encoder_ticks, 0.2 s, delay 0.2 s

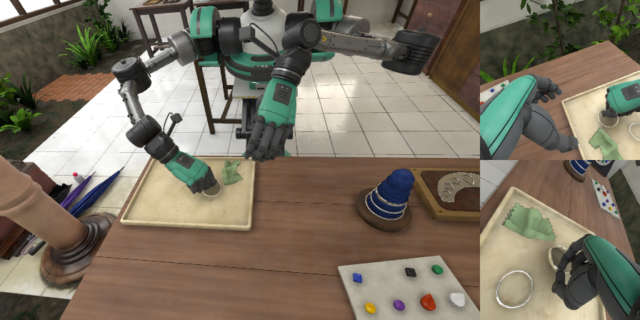R joints 89 51 -80 87 107 -62 -48, 573 -161 19, 0 -1 -100, 24 97 0, 0, tips 18 40 105, 19 55 107, 6 45 63, -10 43 56, -22 42 51. L joints 104 37 -74 105 68 -72 79, 570 -5 197, -2 -42 -91, -100 -1 2, 79, tips 15 0 124, 21 -94 126, 4 -94 125, -12 -94 122, -28 -95 107. Torso joints 163. Base. Camera 951 39 515, -70 -14 -70, -11 99 -9
3064,2629,1140,3039,3270,1345,1505,0,18,40,105,19,55,107,6,45,63,-10,43,56,-22,42,51,3229,2466,1205,3243,2819,1224,2942,79,15,0,124,21,-94,126,4,-94,125,-12,-94,122,-28,-95,107,163,0,0,2048

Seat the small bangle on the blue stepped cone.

3077,2631,1149,3042,3273,1328,1516,0,18,42,104,20,52,106,6,44,63,-10,43,56,-21,41,51,3229,2466,1204,3243,2819,1224,2942,79,15,1,125,21,-94,125,4,-94,125,-12,-94,122,-28,-95,107,163,0,0,2048
